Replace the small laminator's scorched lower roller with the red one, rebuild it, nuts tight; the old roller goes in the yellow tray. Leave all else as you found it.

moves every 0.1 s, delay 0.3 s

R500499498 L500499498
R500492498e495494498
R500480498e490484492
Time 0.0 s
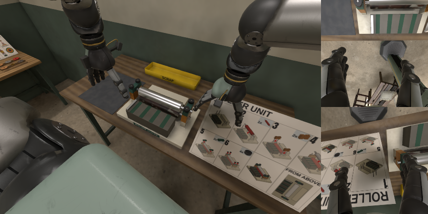C549 R554596321500600500419500558126t500425645i523574647m500574647r477574647e591507256 L458580340500600500581500442126t500576645i523426647m500426647r477426647e402494289 E535548

R500468498e487479489
R500461498e484477488
R500464498e482477487
R500472498e484482490
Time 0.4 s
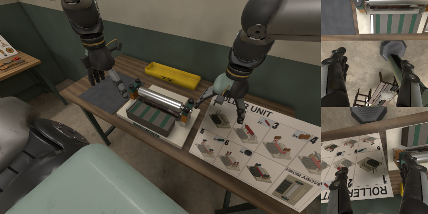C549 R554591321501600500419500558126t500425645i523574647m500574647r477574647e589503254 L458579340500600500581500442126t500576645i523426647m500426647r477426647e402493289 E535548

R500482499e490491495
Re495497499
L501499499
hold
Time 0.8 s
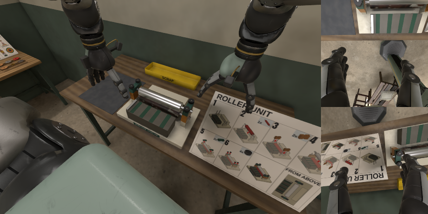C549 R555577321501600501419500558126t500425645i523574647m500574647r477574647e583494249 L458580340500600500581500442126t500576645i523426647m500426647r477426647e402494289 E535548

hold
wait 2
R501498497
hold
hold
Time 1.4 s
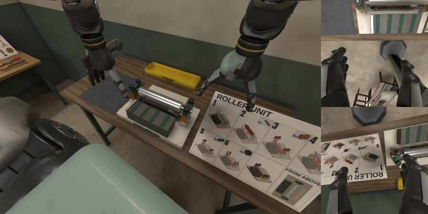C549 R554576321501600500419500558126t500425645i523574647m500574647r477574647e582493249 L458580340500600500581500442126t500576645i523426647m500426647r477426647e402494289 E535548

hold
B500501500
B502506501
B506515503
B509525504
